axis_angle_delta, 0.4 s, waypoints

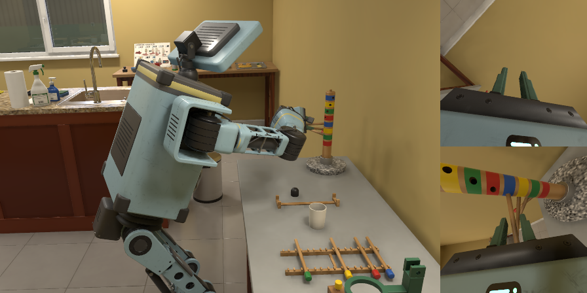R 705 118 210, 88 29 -38, -22 -46 -86, 27. L 364 782 265, 92 5 -38, 33 38 86, 27. Base. Camera -313 -1271 732, 36 87 -34, 92 -39 -3

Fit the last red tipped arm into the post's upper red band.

right position: -2.1 -1.0 0.8
base: 0.0 0.0 0.0
